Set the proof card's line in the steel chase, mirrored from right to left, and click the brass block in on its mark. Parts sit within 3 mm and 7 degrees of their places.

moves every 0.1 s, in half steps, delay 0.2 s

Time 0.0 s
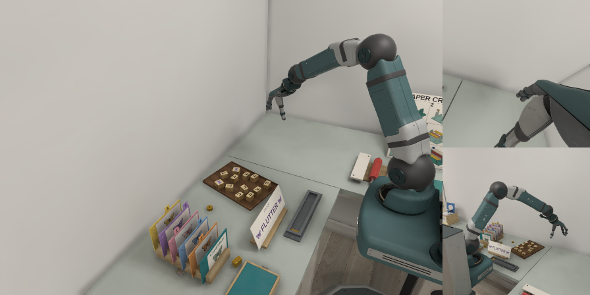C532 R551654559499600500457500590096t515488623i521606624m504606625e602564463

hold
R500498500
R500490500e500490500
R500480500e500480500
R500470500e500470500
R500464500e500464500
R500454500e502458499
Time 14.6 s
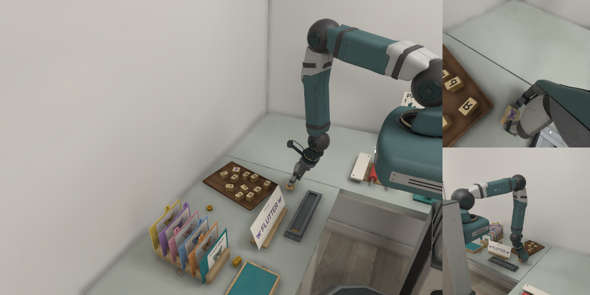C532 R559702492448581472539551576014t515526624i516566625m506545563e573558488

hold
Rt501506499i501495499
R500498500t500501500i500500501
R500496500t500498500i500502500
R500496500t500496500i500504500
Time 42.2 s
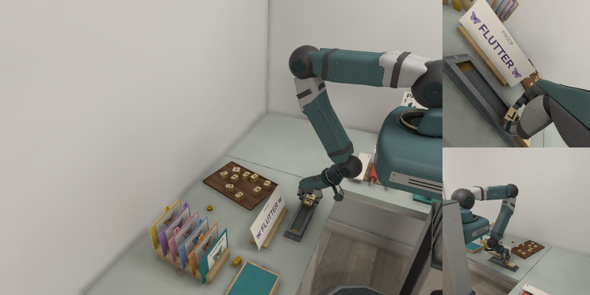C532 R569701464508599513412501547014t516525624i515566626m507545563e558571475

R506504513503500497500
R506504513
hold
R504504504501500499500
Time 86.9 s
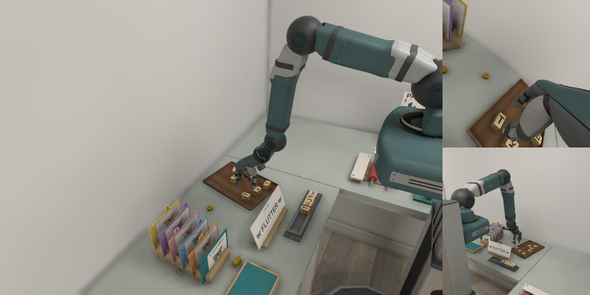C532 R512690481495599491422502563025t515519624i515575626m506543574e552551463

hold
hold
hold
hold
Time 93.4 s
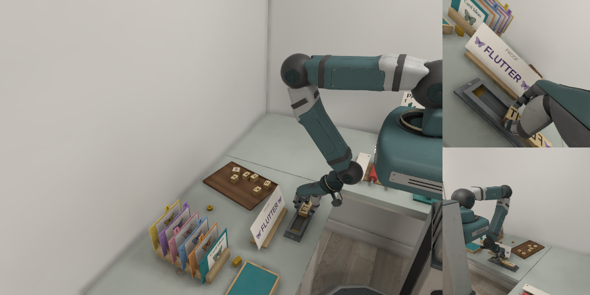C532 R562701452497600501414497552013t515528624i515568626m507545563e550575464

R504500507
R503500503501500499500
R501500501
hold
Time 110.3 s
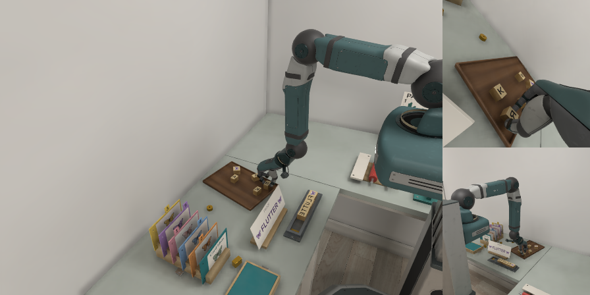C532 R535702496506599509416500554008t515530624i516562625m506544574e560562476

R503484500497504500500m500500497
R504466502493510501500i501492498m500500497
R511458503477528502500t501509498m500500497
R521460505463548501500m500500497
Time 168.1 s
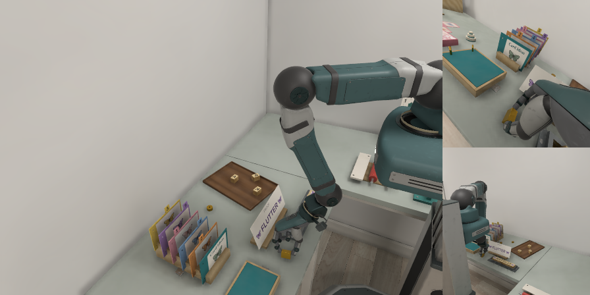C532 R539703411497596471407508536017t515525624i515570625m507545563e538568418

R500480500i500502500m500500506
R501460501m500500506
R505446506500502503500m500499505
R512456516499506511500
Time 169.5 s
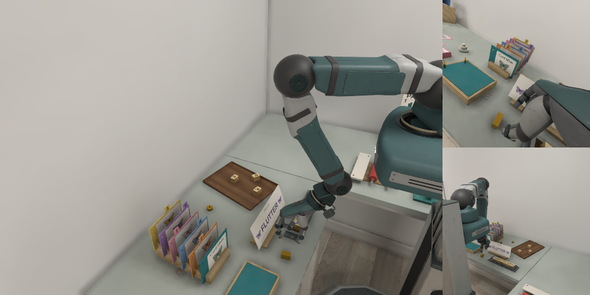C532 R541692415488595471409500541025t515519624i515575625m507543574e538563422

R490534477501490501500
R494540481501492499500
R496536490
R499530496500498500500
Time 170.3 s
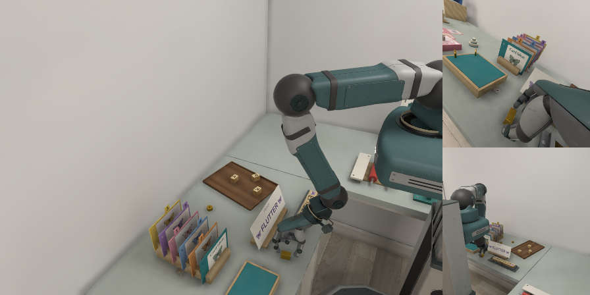C532 R539703410490595472406500534025t515519624i515575625m507543574e538573417

hold
hold
Rt500510500i500490500
Rt500503500i500496500
Rt500503500i500496500
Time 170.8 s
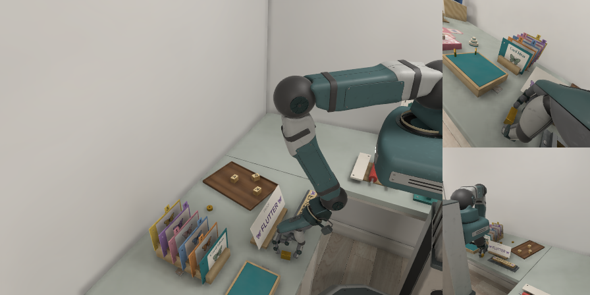C532 R539704410490595472406500534025t515519624i515575625m507543574e538573417

Rt500503501
Rt500503500
Rt500504500
Rt500503499i500495499
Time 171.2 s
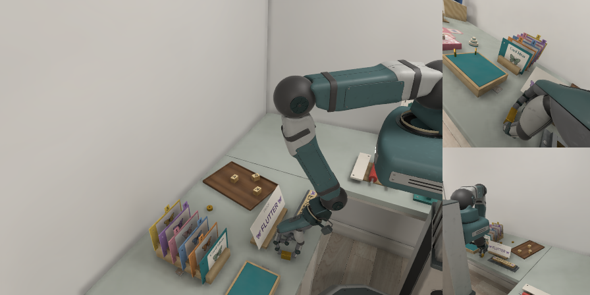C532 R539704410490595472406500534017t515524624i515569626m507543574e538573417

Rt501508498i501490498m500500498
Rt501512497i502486497m500500497
Rt501513497m500500497
R501490501i502487497m500500497
R503474503t501513497m500500497
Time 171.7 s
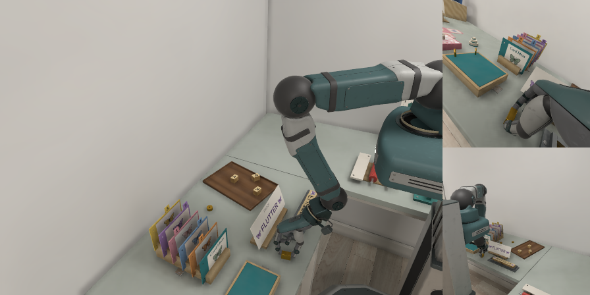C532 R539704410490595472406500534013t515527624i516567625m507543571e538573417

R506456516501504504500m500500497
R515440538504508510500m500500497
R529446565509514516500
R545468586513520520500m500500497
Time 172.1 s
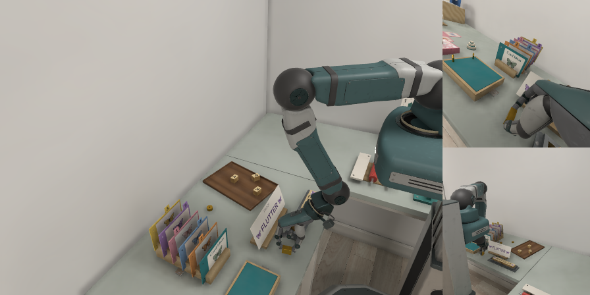C532 R540695414486595473407496537013t515527624i516567626m507543567e538567421

R552490588514522522500
R547502570515520519500
R536508546511514512500m500501498
R520510522505508506500
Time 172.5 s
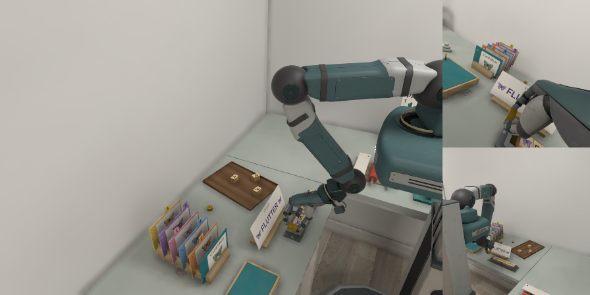C532 R548691429471594484414481547013t515527624i516567626m507543565e539573435

R507508510503502503500
hold
hold
R501500501500500500500
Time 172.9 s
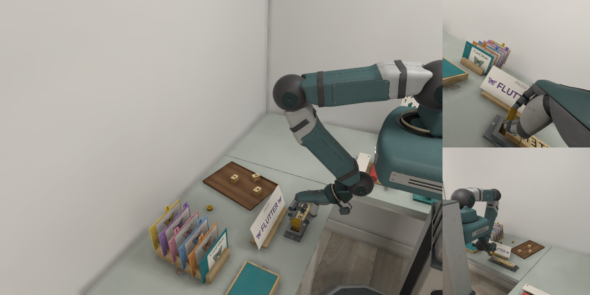C532 R551693434466593489417476550013t515527624i516567626m507544563e541582443

hold
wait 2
R500514500
R500528500
R501528501
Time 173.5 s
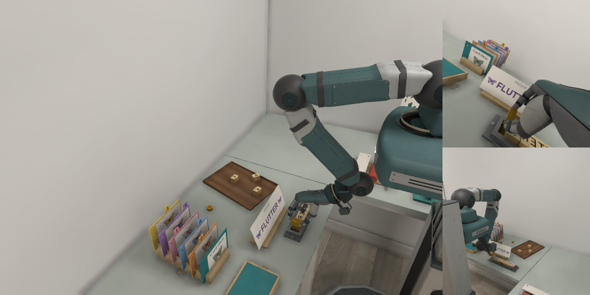C532 R552694434466593489417476550013t515527624i516567626m507544563e542583443

R503518503501500499500
R506512503t502513496m500501500
R504508502500500497500
R501502499497500494500
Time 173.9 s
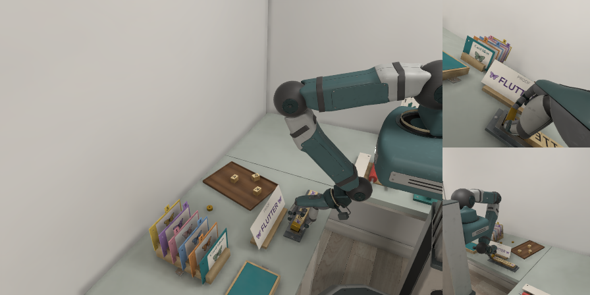C532 R552699434467594490417476550013t515527624i516567626m507544563e542587444

R501500499496500493500
R500502500494502487500
R497504500494502481500
R496506501494500478500
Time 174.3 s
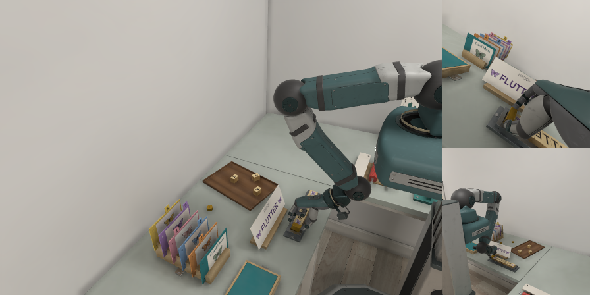C532 R552699434471595488416480551013t516528624i516567626m507545563e542586444

R496508501495500480500
R494508503495500483500t501510498
R493508501495500486500
R496504501496500490500i501485496
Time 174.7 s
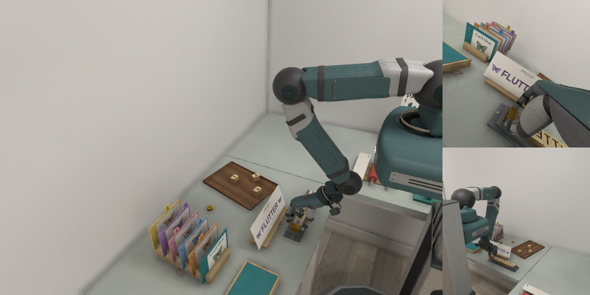C532 R552701435485598484415496552013t516529623i516568626m507545563e541576444

R499502501499500496500
hold
hold
Rt501509498i502490497
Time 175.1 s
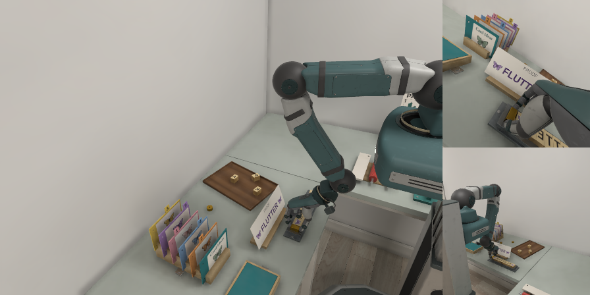C532 R551701435489598483415500552014t516527624i515567626m507545563e541574444

Rt500503499i500497499
R503498500t500499500i500501500
R501494501t500497500i500503500
R500488500t500495500i500505500
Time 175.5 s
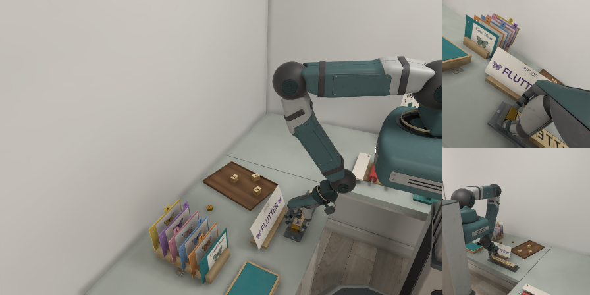C532 R551701435489598483415500552015t516526624i515568625m507545563e541574444

R501482499t499494500i500505500m500499505
R507482496501500504500t499496500i500503500m500499506
R515486492502498509500m500500506
R522492488502498509500m499500506
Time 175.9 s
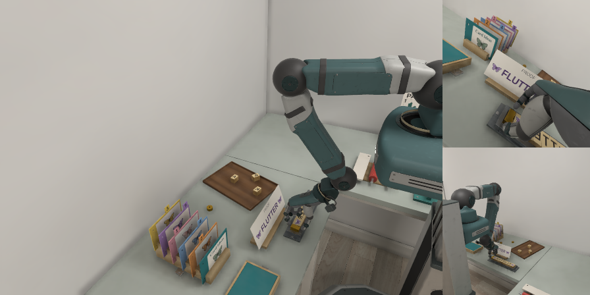C532 R551699435489598483415500552023t516521624i515573625m507544566e541572444

R525498486501498504500m499499505
R519504488500498500500
R515508492m500500502
R507510496
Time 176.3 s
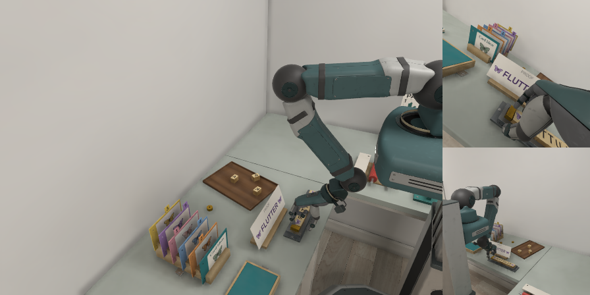C532 R556697432485598484414495550023t515520624i515574625m506543573e541576443

R501512499
R500514500
R500518500500500500500
R499522499
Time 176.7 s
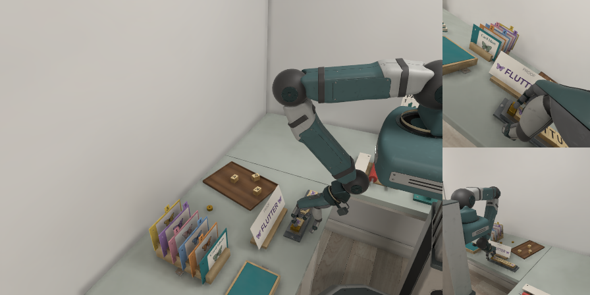C532 R557699432485598484414495550023t515520624i515574625m506544574e541578442

R500526497
Ri500500501
hold
Ri499501502
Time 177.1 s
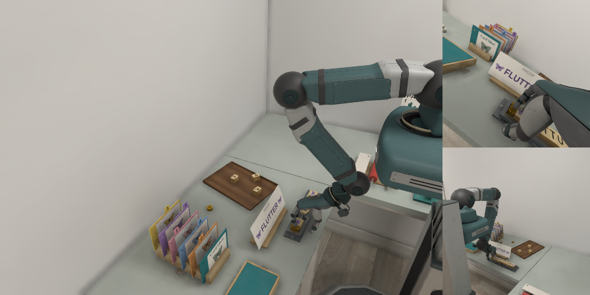C532 R557700432482597485414492550023t515520624i516572624m506544574e541580443

Ri499502502
R502522496t500493500i499510502
R502512496t500484500i499522500
R502500496i499525500
R497486497i498526499
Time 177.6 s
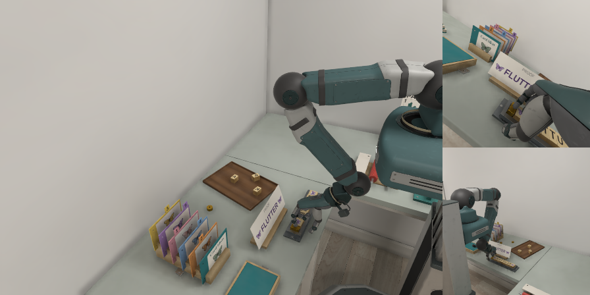C532 R557699432482597485414492550027t515517624i516573625m506544574e541580443

R499470501i499508499
R506452513498506491500i500495500
R514444530496514487500i501492500
R528448555492528483500
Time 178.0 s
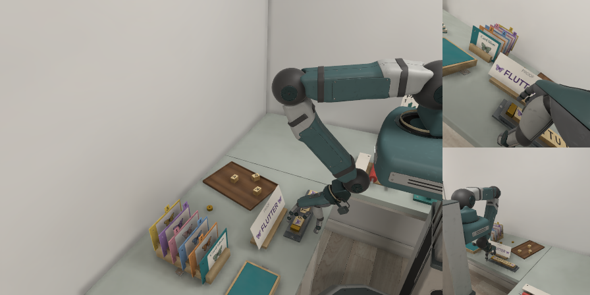C532 R557695432485598484414495551051t515504624i515597625m506544574e541572444

R544458576490540477500i500498500
R558468585484546471500
R565474587479548465500
R568480579471546459500
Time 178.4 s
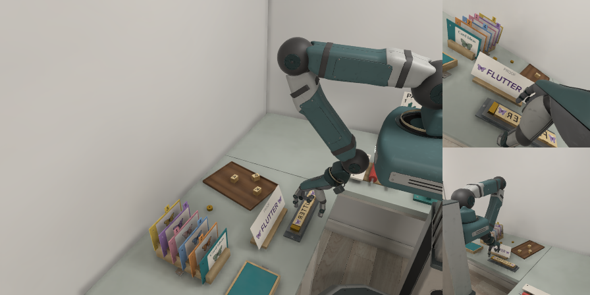C532 R564685444495598480428511568048t515504624i515590625m506544574e551554463

R569484567467542460500
R560486551470534470500
R549488537478526479500
R533492524486516488500
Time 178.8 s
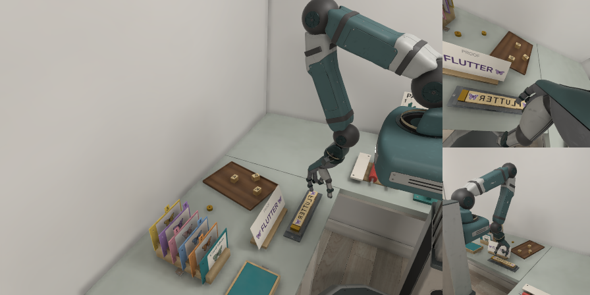C532 R577681457510592462456539581048t515504624i515590625m506544574e567539475

R519496515495508494500
hold
hold
hold
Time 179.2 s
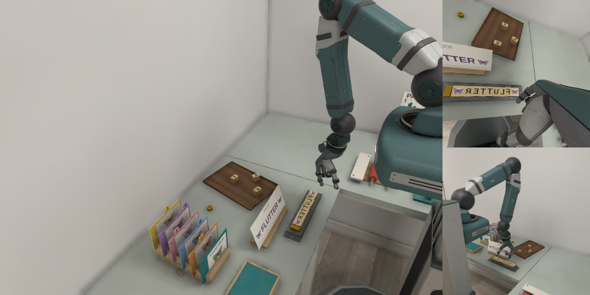C532 R584679462513586450472551581048t515504624i515590625m506544574e577533481

hold
hold
hold
hold
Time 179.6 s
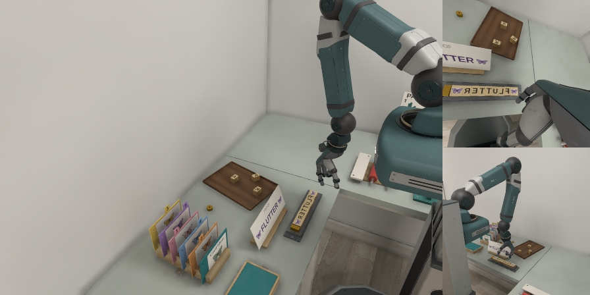C532 R584679462513586450472551581048t515504624i515590625m506544574e578533481

hold
hold
hold
hold
